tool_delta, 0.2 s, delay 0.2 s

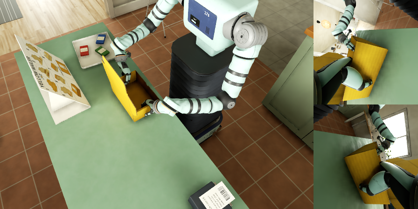R -192 932 786, -25 88 -40, 59 -19 -79, 6, tips 12 32 103, 18 50 104, 3 50 104. L -66 931 583, -44 89 -15, 49 9 -87, 6, tips 11 -32 103, 18 -50 105, 4 -50 105. Base. Camera 1775, -1 83 56, 100 1 0

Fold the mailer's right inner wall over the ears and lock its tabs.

R498501499512500499495t503506499i500497499m501497499 L500499502500500500495t500492497i500504499m500501500 B500500500
